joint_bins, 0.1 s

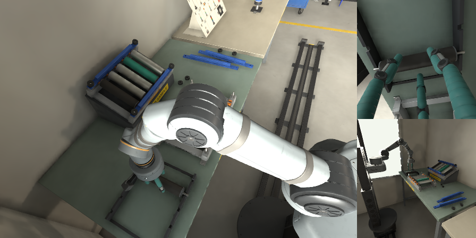R joints -44 33 53 90 -12 44 60, 582 187 69, 0 0 -100, 87 50 -1, 64. Torso joints 865. Base. Camera 329 341 799, 35 -49 -80, -88 -47 -10

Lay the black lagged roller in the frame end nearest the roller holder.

128 128 132 127 129 124 129 128 128 128 128 128
